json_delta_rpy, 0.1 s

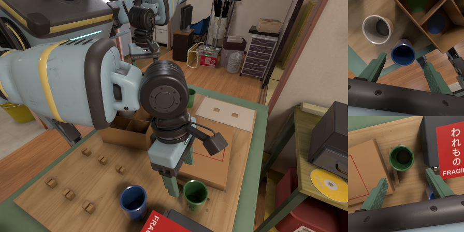R 697 -264 137, 21 0 -98, 3 -100 0, 74. L 364 99 138, 0 0 -100, -69 -72 0, 74. Base. Camera 763 -464 477, -32 70 -64, 90 44 4

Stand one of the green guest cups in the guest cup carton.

{"right": {"position": {"x": 10.1, "y": 1.7, "z": -5.7}, "rotation": {"roll": 0.1, "pitch": -0.5, "yaw": -0.4}}, "left": {"position": {"x": -0.1, "y": 3.1, "z": -0.1}, "rotation": {"roll": 0.1, "pitch": -0.3, "yaw": -0.3}}}
